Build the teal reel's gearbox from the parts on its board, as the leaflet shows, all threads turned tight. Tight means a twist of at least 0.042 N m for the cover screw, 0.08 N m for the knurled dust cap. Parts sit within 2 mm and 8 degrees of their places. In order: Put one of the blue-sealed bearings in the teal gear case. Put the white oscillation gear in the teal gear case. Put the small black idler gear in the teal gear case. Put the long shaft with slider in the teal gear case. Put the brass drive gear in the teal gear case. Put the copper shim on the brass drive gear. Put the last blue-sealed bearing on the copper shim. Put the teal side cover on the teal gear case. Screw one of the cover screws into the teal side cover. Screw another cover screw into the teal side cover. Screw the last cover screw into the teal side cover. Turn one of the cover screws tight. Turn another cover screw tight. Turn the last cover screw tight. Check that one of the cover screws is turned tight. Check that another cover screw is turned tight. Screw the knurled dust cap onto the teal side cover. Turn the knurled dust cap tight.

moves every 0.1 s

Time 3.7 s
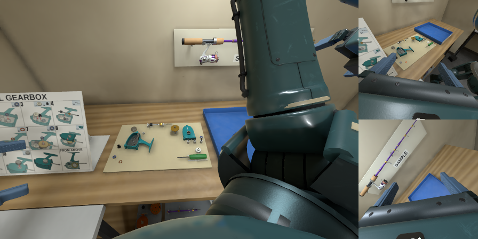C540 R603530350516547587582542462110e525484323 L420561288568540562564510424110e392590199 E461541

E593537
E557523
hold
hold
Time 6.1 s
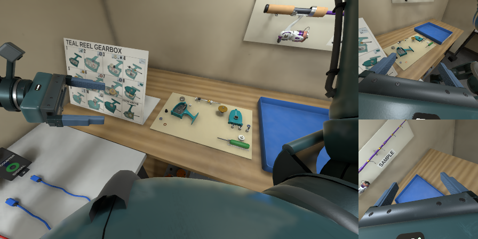C548 R646530300560557557556522420110e561494321 L451559320587540531529510405110e391588249 E480549

R504499493492504497500e501518512
R503499492492505496500e500520513
R503498492491505495500e501521512
R503496492491505495500e502522512
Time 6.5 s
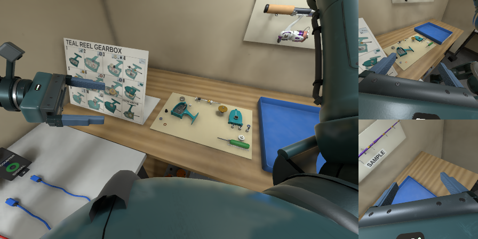C548 R648529297567559545551508414110e561502327 L451559320587540531529510405110e391588249 E480549

R504495492490505495500e503524511
R504495491490505494500e503526511
R503493492489505494500e503527510
R502491492489506494500e503528510
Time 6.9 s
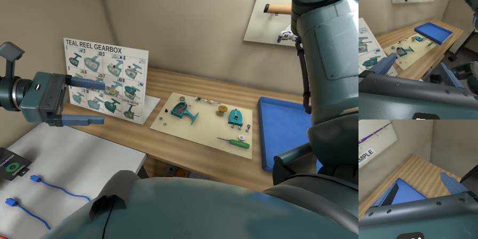C548 R649526293575559530544490411110e562513331 L451559320587540531529510405110e391588249 E480549

R502490492489506493500e504530509
R501489493489505492500e506531507
R501487494488505491500e506533506
R500486494487506491500e506533504
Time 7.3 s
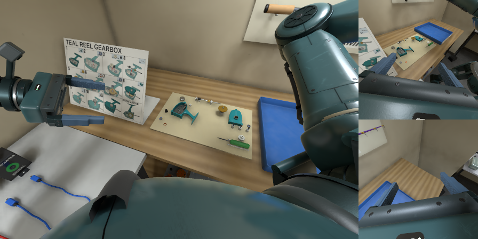C548 R650521290584553514534470411110e564526335 L451559320587540531529510405110e391588249 E480549

R499485496487506491500e506534503
R498483498487505490500e508534501
R497481499487505489500e509535499
R495480501487505488500e510535496
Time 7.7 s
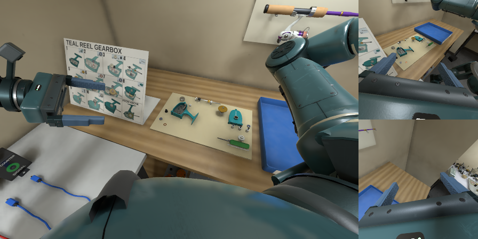C549 R651513287591541497520449417110e570541333 L453559319587540530529510405110e393587248 E480549

R493479504486504488500e511537495
R492479507486504488500e512536492
R491479509486504487500e512536490
R490478512485503486500e513535488
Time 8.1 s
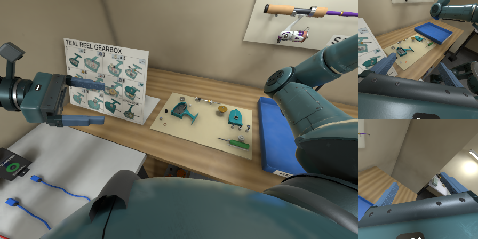C549 R648504290597521485504430429110e575556330 L453559319587540530529510405110e393587248 E480549

R488479514485502486500e516534485
R486480518485502486500e516532483
R484482521484502485500e516532480
R482483524484501484500e516530478
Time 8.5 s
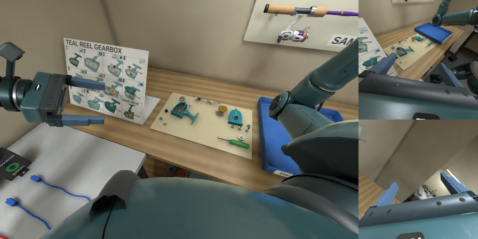C548 R639496300598495481485416448110e579571325 L451559320587540531529510405110e391588249 E480549

R480485527484500484500e518527476
R478489530484499485500e519525474
R477493533483499484500e520522472
R475496535482498484500e520520471
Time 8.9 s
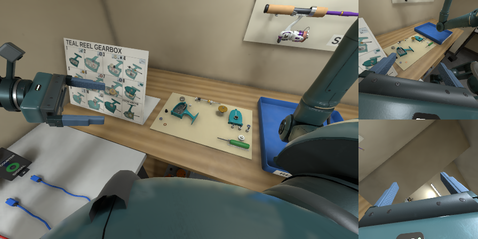C548 R629492314594467486465412469110e587582313 L451559320587539531529510405110e391588249 E480549

R474500537482497484500e520517470
R472506540483495484500e520514469
R470514545483493485500e519513468
R466526553485486485500e515513466
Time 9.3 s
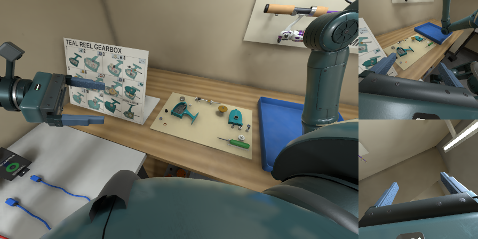C548 R616496332583445506446417487110e596588300 L451559320587540531529510405110e391588249 E480549

R462541562491476489500e509516466
R460552563497467496500e503516471
R460552555503463503500e500513478
R460547545506463508500e500509483
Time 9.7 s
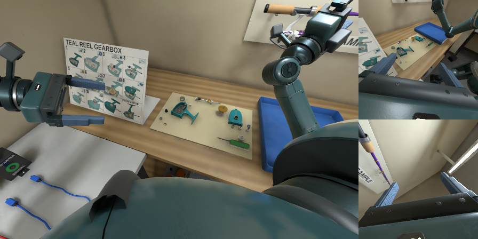C548 R599517357569442543455419463110e598595288 L451559320587540531529510405110e391588249 E480549

R459543537506463511500e503504486
R458541532506463513500e509498487
R456540526504464515500e515492489
R455542521501464515500e520485490
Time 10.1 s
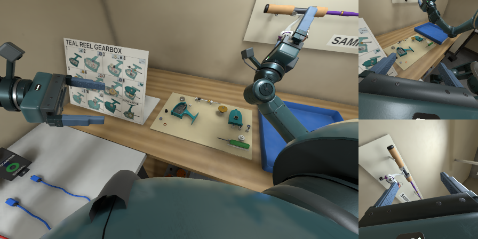C548 R580535369548449572497418444110e601595282 L451559320587540531529510405110e391588249 E480549

R454545516497464515500e526478490
R454550511493465515500e529470493
R452553504489466514500e530463497
R450554498486466512500e529456502
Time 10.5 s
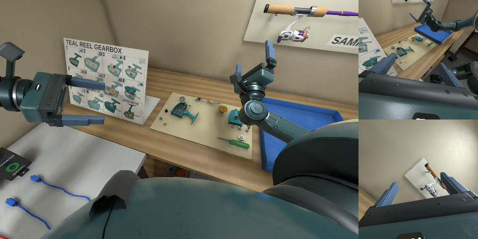C548 R560556373513466593540416464110e613583279 L451559320587539531529510405110e391588249 E480549

R447551493484464509500e525451508
R443543487484462505500e520447514
R441534481484461498500e515444518
R442526476487461489500e509444520
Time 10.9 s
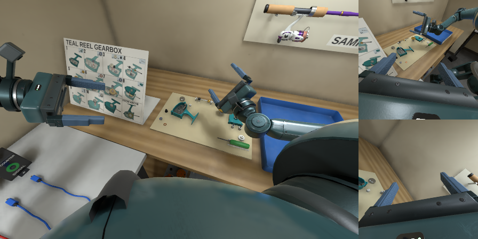C548 R535574366461489591550414511110e621561284 L451559320587539531529510405110e391588249 E480549

R449520473493462479500e505443519
R464515475504464467500
R483509484518470457500e500451507 Le500500500
R498500496533478455500e499463502
